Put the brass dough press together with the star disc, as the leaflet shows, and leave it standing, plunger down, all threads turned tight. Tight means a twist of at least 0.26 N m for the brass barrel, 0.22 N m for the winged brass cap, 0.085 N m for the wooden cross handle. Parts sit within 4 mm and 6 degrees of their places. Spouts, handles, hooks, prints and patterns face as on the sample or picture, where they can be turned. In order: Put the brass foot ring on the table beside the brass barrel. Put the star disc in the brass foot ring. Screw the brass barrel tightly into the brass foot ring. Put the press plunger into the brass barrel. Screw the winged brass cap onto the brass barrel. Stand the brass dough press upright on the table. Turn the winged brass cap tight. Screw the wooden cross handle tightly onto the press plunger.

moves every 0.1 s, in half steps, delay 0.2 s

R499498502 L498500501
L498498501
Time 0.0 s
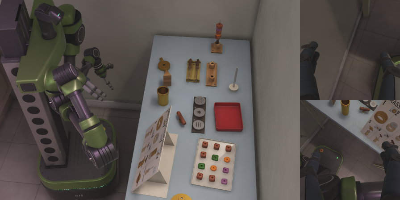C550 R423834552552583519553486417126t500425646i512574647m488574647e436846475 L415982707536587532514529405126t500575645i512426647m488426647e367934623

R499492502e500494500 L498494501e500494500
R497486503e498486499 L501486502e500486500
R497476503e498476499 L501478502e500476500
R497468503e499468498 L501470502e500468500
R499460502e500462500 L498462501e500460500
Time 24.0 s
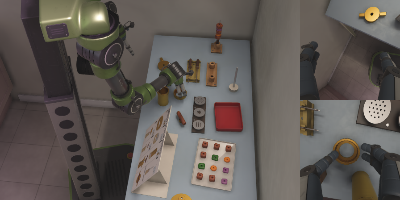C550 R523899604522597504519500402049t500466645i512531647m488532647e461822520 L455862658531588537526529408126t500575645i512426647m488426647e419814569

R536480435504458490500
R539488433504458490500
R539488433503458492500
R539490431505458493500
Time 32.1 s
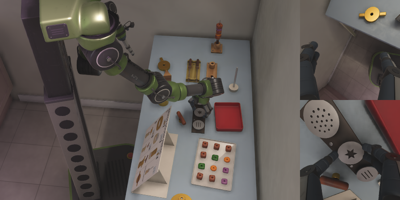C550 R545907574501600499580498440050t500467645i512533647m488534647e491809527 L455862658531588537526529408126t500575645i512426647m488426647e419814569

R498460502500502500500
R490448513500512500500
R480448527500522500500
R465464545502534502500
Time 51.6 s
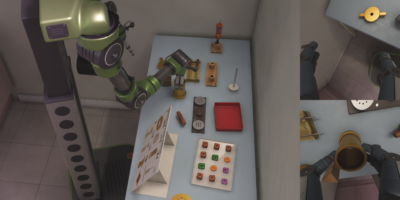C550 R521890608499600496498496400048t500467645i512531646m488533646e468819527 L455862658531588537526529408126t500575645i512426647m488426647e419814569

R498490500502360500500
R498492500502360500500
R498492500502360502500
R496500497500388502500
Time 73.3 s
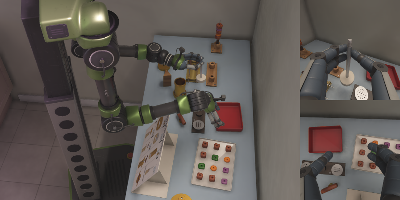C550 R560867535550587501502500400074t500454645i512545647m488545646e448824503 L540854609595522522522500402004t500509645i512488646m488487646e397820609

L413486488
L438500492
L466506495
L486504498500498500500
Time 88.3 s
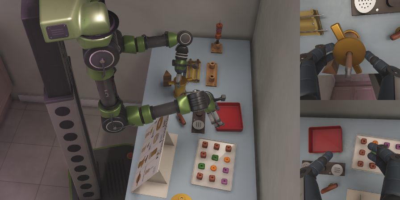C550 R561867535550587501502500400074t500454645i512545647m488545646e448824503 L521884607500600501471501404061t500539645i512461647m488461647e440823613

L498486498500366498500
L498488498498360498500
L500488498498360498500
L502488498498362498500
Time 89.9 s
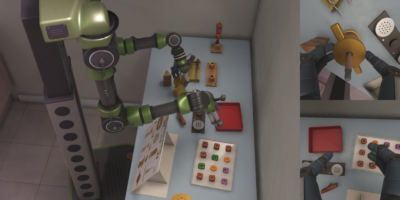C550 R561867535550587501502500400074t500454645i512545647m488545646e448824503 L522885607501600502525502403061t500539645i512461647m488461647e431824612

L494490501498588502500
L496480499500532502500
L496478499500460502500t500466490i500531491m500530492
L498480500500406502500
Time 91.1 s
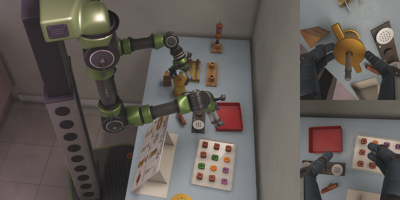C550 R561867535550587501502500400074t500454645i512545647m488545646e448824503 L521884608498600500586502448061t500539645i512461647m488461647e420824611

L498514498500486498500
hold
hold
L496506499
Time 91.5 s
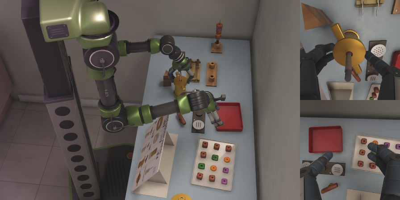C550 R560867535550587501502500400074t500454645i512545647m488545646e448824503 L522885608500600500597500475061t500539645i512461646m488461646e419824611

hold
L496506499500508500500
L494506499500540502500
L494508499500578502500
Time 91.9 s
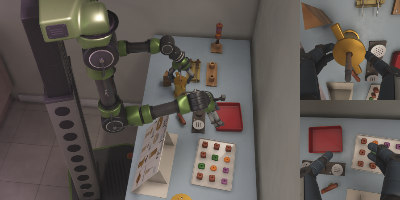C550 R560867535550587501502500400074t500454645i512545647m488545646e448824503 L522885608500600500597500474061t500539645i512461646m488461646e419824611

L494508499500612502500
L492508499500632500500
L492508499498640500500
L492508499498644500500
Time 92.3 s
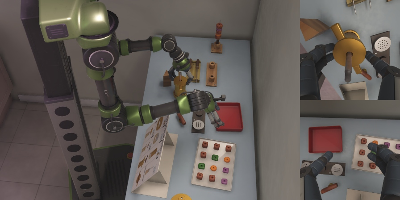C550 R561867535550587501502500400074t500454645i512545647m488545646e448824503 L522885608499600501577501436061t500539645i512462646m488461646e424824611

L492508499500644502500
L492506499500642502500
L492496499499610504500
L494482499499564504500
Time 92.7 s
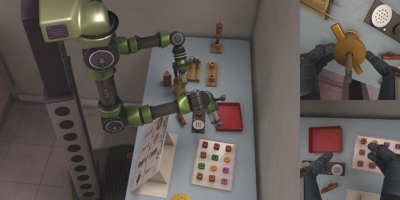C550 R560867535550587501502500400074t500454645i512545647m488545646e448824503 L521885607502600502495502400061t500539645i512462646m488462646e436824612

L496478499500494502500
L498480500500432500500
L498482500500386500500
L496486497498366500500
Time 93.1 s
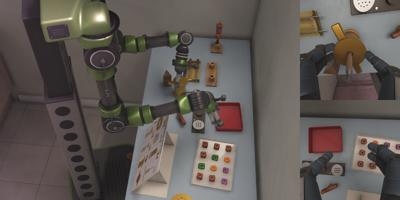C550 R561867535550587501502500400074t500454645i512545647m488545646e448824503 L521884608500600501476501403061t500540645i512462646m488461646e438824613

L498488498498360498500
L500490498498360498500
L502488498498364498500
L502488500500368498500
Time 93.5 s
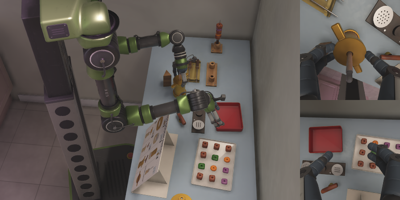C550 R560867535550587501502500400074t500454645i512545647m488545646e448824503 L521884608499600501550502414061t500540645i512462646m488461646e426824611

L500496498501394496500
L498510498501434496500
L498516498501494496500
L496512499500552500500
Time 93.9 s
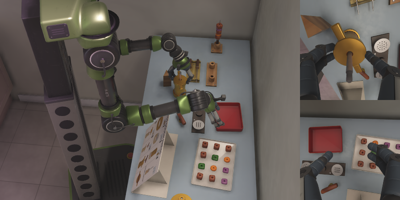C550 R561867535550587501502500400074t500454645i512545647m488545646e448824503 L521884608499600500595501468061t500540645i512462646m488461646e418824611

L496508499500596500500
L496508499500624502500
L494508499500636500500
L494506499500642500500
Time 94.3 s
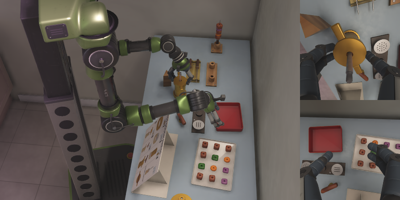C550 R560867535550587501502500400074t500454645i512545647m488545646e448824503 L521885608499600501577501436061t500540645i512462646m488462646e422824611

L494506499498644500500
L494506499500644502500
L494502499499630504500
L494488499499588504500
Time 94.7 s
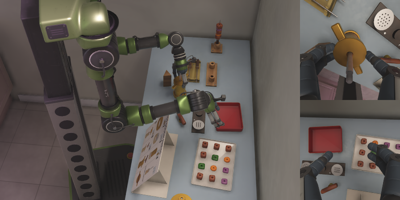C550 R560867535550587501502500400074t500454645i512545647m488545646e448824503 L521886607501600502515501401061t500540645i512462646m488462646e434824612

L496478499497532504500
L496478499498460502500
L498480500500406500500
L496484497500374498500
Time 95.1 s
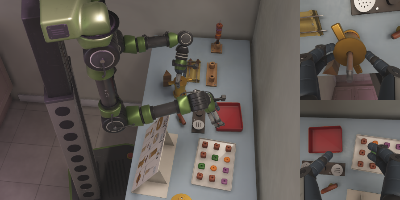C550 R561867535550587501502500400074t500454645i512545647m488545646e448824503 L521885608500600501471501404061t500540645i512462646m488462646e439823613

L496488497500364498500
L498488498498360498500
L502490498498360498500
L502490498498364498500
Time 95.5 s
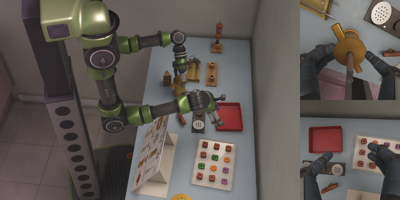C550 R560867535550587501502500400074t500454645i512545647m488545646e448824503 L521884608499600501550502413061t500540645i512462646m488462646e427824611

L502492500500376498500
L500502500501414496500
L498514498
L498514498
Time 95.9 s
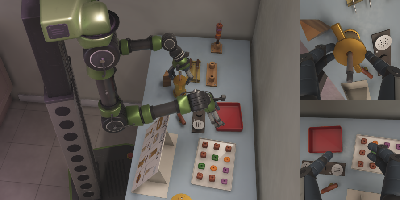C550 R561867535550587501502500400074t500454645i512545647m488545646e448824503 L521884608498600500593502463061t500540645i512462646m488462646e419824611

L496506499500498500500
L496506499
hold
hold
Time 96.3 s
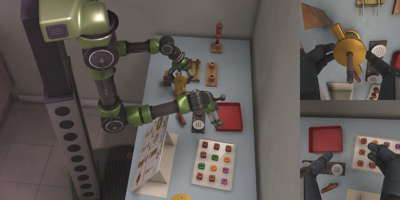C550 R560867535550587501502500400074t500454645i512545647m488545646e448824503 L521886608500600500597500475061t500540645i512462646m488462646e419824611

L496506499500540500500
L494508499500580500500
L494508499500616500500
L494508499500632500500
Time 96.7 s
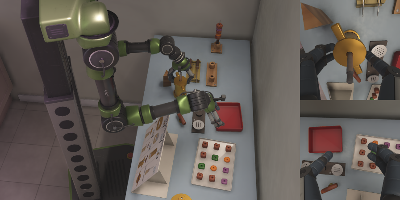C550 R560867535550587501502500400074t500454645i512545647m488545646e448824503 L521886608499600500594501465061t500540645i512462646m488462646e420824611

L492508499500640500500
L492508499500644502500
L492508499498644502500
L492508499497642504500i500529492m500528494
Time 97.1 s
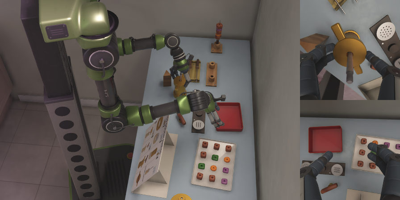C550 R561867535550587501502500400074t500454645i512545647m488545646e448824503 L521886608501600502535502406061t500540645i512462646m488462646e429824611

L492496499497610504500
L494482499
L494478499500494502500
L496480499500430500500
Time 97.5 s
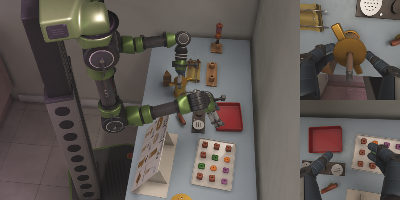C550 R561867535550587501502500400074t500454645i512545647m488545646e448824503 L521886607501600501473501404061t500540645i512462646m488462646e440823613

L498482500500386500500
L498486498498366500500
L498488498498362498500
L500490498498360498500
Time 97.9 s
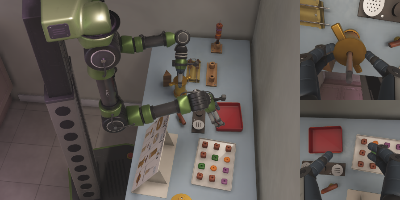C550 R561867535550587501502500400074t500454645i512545647m488545646e448824503 L521884608499600502511502401061t500540645i512462646m488462646e432824612

L502490498500364498500
L502488500500368498500
L500496498501394496500
L498510498501434496500
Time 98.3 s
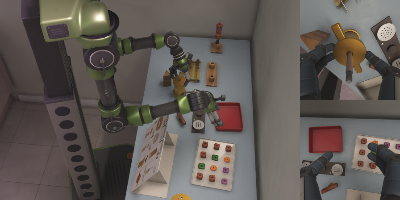C550 R561867535550587501502500400074t500454645i512545647m488545646e448824503 L521884608498600500585502448061t500540645i512462646m488461646e421824611

L498516498501494496500
L496510499500552498500
L496508499500596500500
L496508497500622500500
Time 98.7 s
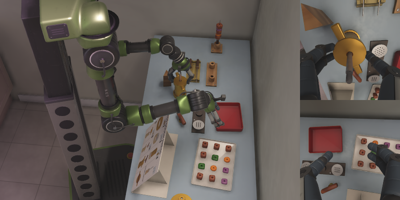C550 R560867535550587501502500400074t500454645i512545647m488545646e448824503 L521886608500600500595501469061t500540645i512462646m488461646e419824611

L494508497500636500500
L494508499498642500500
L494508499498644502500
L494508499500644502500
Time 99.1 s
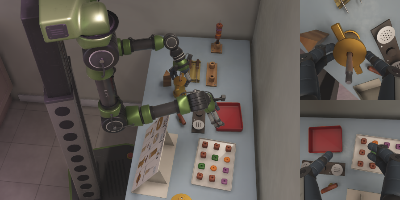C550 R561867535550587501502500400074t500454645i512545647m488545646e448824503 L521886608500600502545501411061t500540645i512462646m488462646e428824611

L494502499500630502500
L494490499499588504500
L496478499497530504500
L496478499498460502500
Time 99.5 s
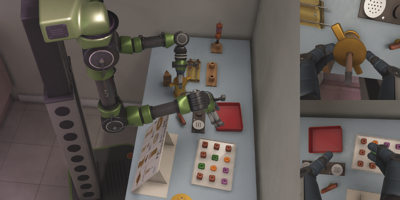C550 R561867535550587501502500400074t500454645i512545647m488545646e448824503 L521886608501600501473502404061t500540645i512462646m488462646e440823613

L498480500498406500500
L496484497500374500500
L496488497500362500500
L498488498500360498500
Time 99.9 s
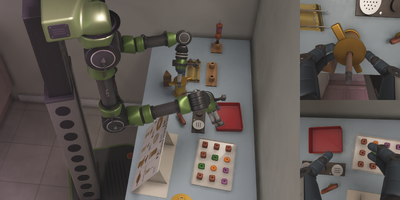C550 R561867535550587501502500400074t500454645i512545647m488545646e448824503 L521885608500600501501501400061t500540645i512462646m488462646e434824612

L502490498501362496500
L502490498499366496500
L502494500499376496500
L498512500499414496500
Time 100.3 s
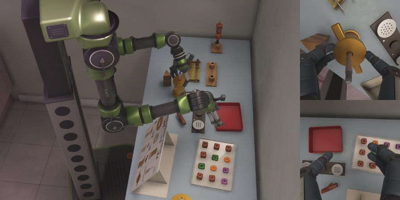C550 R561867535550587501502500400074t500454645i512545647m488545646e448824503 L521885608498600501574502433061t500540645i512462646m488462646e422824611

L496532497500454498500
L494530497
L494526499
L494524499t500465489i500529494
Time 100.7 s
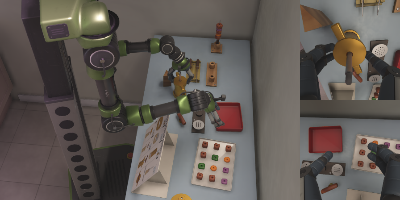C550 R560867535550587501502500400074t500454645i512545647m488545646e448824503 L521886608500600500597500475061t500539645i512462645m488461646e418824611

hold
hold
L492522499500542502500
L490522500500582502500
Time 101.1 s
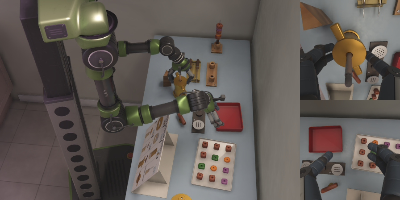C550 R560867535550587501502500400074t500454645i512545647m488545646e448824503 L522887608500600500597500475061t500538644i512461645m488460646e419824611

L490522500500616502500
L490522498500632500500
L490522498500640500500
L490522500498644502500
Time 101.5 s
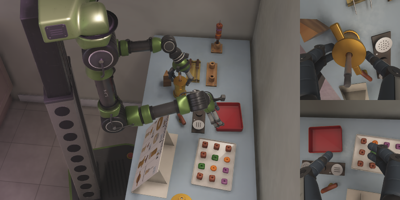C550 R560867534550587501502500400074t500454645i512545647m488545646e448824503 L521887608499600501577501436061t500538644i512461645m488460646e424824611

L490522500497644504500
L490520500497642504500
L492504501497610504500
L494482501497564504500
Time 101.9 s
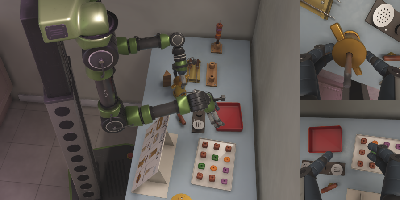C550 R560867534550587501502500400074t500454645i512545647m488545646e448824503 L521887607501600502505502400061t500538644i512461645m488461646e436824612

L496474501497496504500
L498476500498434502500
L498478498498408500500
L494484497498418500500
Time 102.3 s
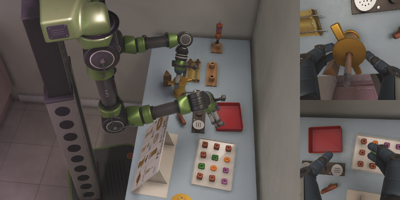C550 R561867535550587501502500400074t500454645i512545647m488545646e448825503 L521886608500600502483502401061t500538644i512461646m488460647e438824613

L496486497498438498500
L498490498498450498500
L500492498500454498500
L502492500500454500500
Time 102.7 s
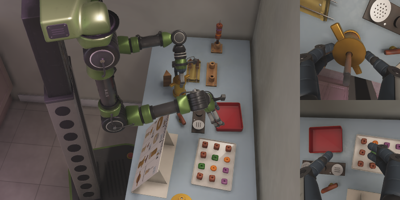C550 R560867535550587501502500400074t500454645i512545647m488545646e448824503 L521885608500600501526501403061t500538644i512461646m488460647e431824612

L500492500500432500500
L498490500500402500500
L496490499500380498500
L498490500500372498500
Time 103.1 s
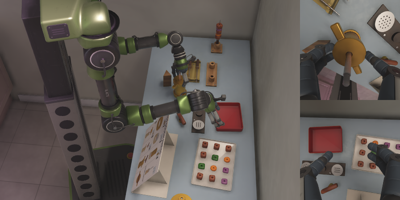C550 R561867535550587501502500400074t500454645i512545647m488545646e448824503 L521885608499600500554501416061t500538644i512461646m488460647e425824611

L498502498500394498500
L498524498498436498500
L496534497500494498500
L494528499500552500500
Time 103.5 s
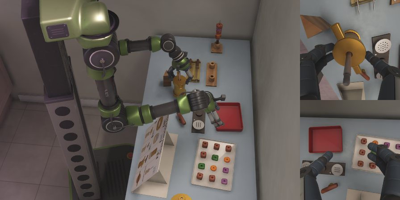C550 R560867535550587501502500400074t500454645i512545647m488545646e448824503 L521886608499600500595501468061t500538644i512461646m488460647e418824611

L490524498500596500500
L490522498500624500500
L502498500500500500500
L504498503
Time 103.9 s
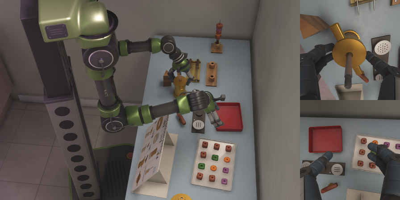C550 R560867534550587501502500400074t500454645i512545647m488545646e448824503 L521887608499600501577501436061t500538644i512461646m488461646e423824611

hold
hold
hold
R496498499
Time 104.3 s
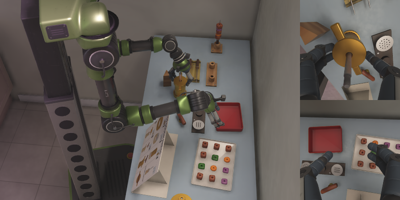C550 R561867535550587501502500400074t500454645i512545647m488545646e448824503 L522887608499600501587501450061t500538644i512461646m488461646e421824611

hold
L492512499498508500500
L484528500498518500500
L482534499498542500500
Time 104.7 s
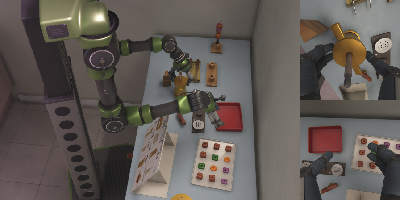C550 R561867535550587501502500400074t500454645i512545647m488545646e448824503 L522887608499600501587501450061t500539644i512461646m488461646e421824611

L480534499498568502500
L482532499498576502500
L488524500498568502500
L490522502500552500500
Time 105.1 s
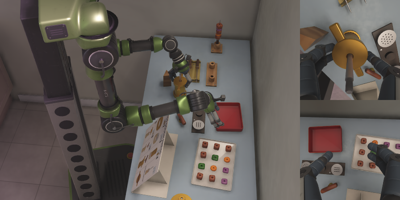C550 R560867534550587501502500400074t500454645i512545647m488545646e448824503 L521889607500600501568501427061t500540644i512462645m488462646e424824611

L491520503500538502500
L494520501500526502500
L494520501500520502500
L494520501498514502500
